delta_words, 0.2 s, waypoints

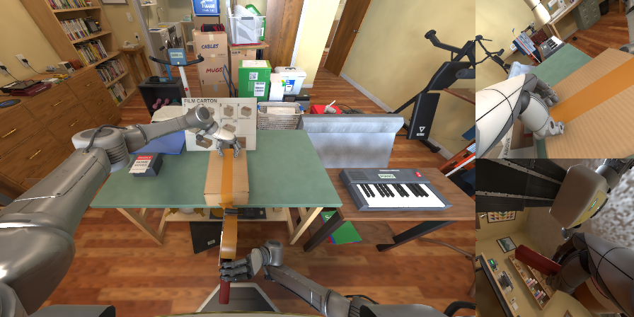R -47 676 102, -99 5 -11, 0 -90 -43, 16, tips 15 31 134, 26 62 135, 6 63 135, -12 62 128. L -47 547 560, 1 100 -1, -100 1 -4, 43, tips 14 -23 133, 25 -83 135, 7 -82 135, -11 -84 131. Base. Head 0 46. Camera 1467, 0 72 70, 100 0 0

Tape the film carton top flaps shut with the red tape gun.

R right 1 up 46 near 14 tipnear 12 close 15t504544479i495477489m500492497r500498500 L left 2 down 9 near 1 tipleft 1 open 5t499503500i500501501m500499501r500500500 B500500500
